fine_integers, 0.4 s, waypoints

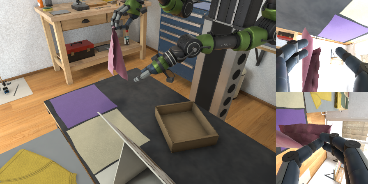R 464 -138 358, 84 18 -51, 50 10 86, 0, tips 0 -5 143, 12 4 145, -12 7 146. L 434 26 185, 30 -67 -68, 91 42 -1, 53, tips 0 36 145, 12 -35 146, -12 -35 147. Base. Camera 826 645 617, -43 -70 -58, -86 51 1
46365,-13802,35845,14489,17773,10233,0,0,-502,14309,1151,381,14460,-1152,700,14561,43408,2624,18497,12758,20215,-5743,5318,0,3550,14528,1152,-3471,14649,-1152,-3485,14661,0,0,0

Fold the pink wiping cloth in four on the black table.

46378,-13769,35887,14487,17775,10234,0,0,-90,14113,1152,113,14338,-1151,229,14358,46537,-630,18540,14453,18778,-6793,3036,0,1986,14186,1151,-2234,14407,-1152,-2152,14415,-24,17,0
